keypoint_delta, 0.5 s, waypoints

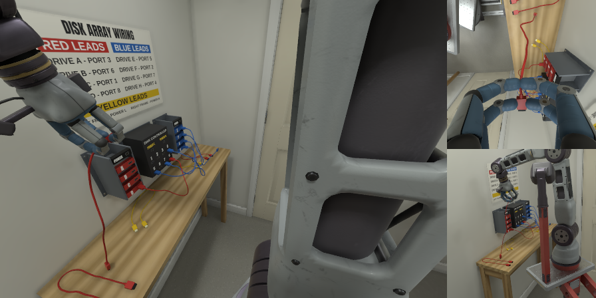R -258 171 302, 11 94 32, -93 -1 36, 0, tips 18 -8 130, 18 5 130, -18 14 130, -18 -14 130. Base. Camera 1414, 0 51 86, 100 0 0

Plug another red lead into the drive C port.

R501488499498500502497500501t500516487i500475478m500474482r500526482 B500500500
